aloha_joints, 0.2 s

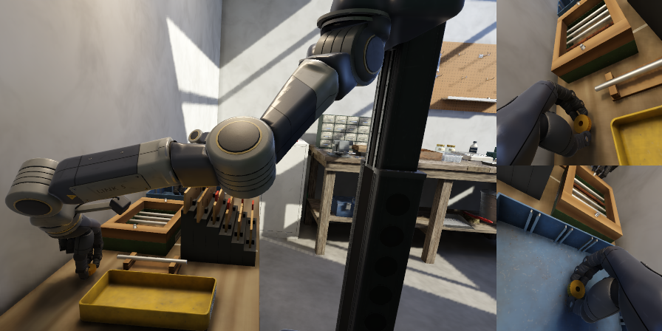R joints -16 39 53 61 6 -95 -102, 526 -181 25, 0 0 -100, 28 96 0, 21, tips 15 28 124, 24 64 125, 6 65 125, -11 43 56, -22 42 51. L joints 43 56 -66 36 90 -72 -91, 566 306 29, 0 0 -100, -32 95 0, 21, tips 14 -29 124, 24 -65 125, 6 -65 125, -10 -43 56, -22 -42 51. Torso joints 655. Base. Camera 209 765 369, 9 -97 -21, -99 -10 7
[0.746, 0.979, -1.155, 0.635, 1.577, -1.260, -1.588, 0.22, 0.014, -0.029, 0.124, 0.024, -0.065, 0.125, 0.006, -0.065, 0.125, -0.010, -0.043, 0.056, -0.022, -0.042, 0.051, -0.284, 0.676, 0.932, 1.056, 0.105, -1.651, -1.774, 0.22, 0.015, 0.028, 0.124, 0.024, 0.064, 0.125, 0.006, 0.065, 0.125, -0.011, 0.043, 0.056, -0.022, 0.042, 0.051, 0.655, 0.000, 0.000, 0.000]

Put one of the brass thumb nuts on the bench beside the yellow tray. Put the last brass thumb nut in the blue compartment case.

[0.730, 0.970, -1.149, 0.602, 1.575, -1.244, -1.613, 0.07, 0.015, -0.042, 0.120, 0.023, -0.057, 0.123, 0.006, -0.058, 0.123, -0.010, -0.043, 0.055, -0.021, -0.041, 0.052, -0.283, 0.677, 0.932, 1.056, 0.105, -1.652, -1.774, 0.07, 0.017, 0.042, 0.120, 0.023, 0.057, 0.123, 0.006, 0.058, 0.123, -0.010, 0.042, 0.056, -0.022, 0.042, 0.051, 0.655, 0.000, 0.000, 0.000]
